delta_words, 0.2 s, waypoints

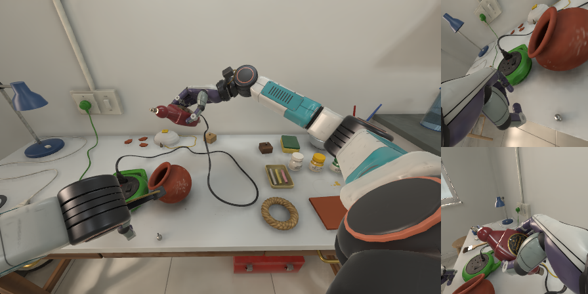R -121 225 498, -60 62 -51, -74 -21 64, 67, tips 15 11 122, 20 94 122, 3 92 123, -13 94 121, -28 99 99. L -229 400 238, 0 100 0, 65 0 -76, 12, tips 17 -26 104, 18 -69 105, 7 -36 86, -9 -31 78, -18 -32 70. Camera 1201, 0 58 82, 100 0 0

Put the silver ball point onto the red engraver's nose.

R up 2 near 1 tipaway 0 close 15t503548482i500483502m501478498r500493500l499501500 L right 33 up 1 near 6 tipaway 0 open 1t500500500i500500500m500501499r501500498l500499501
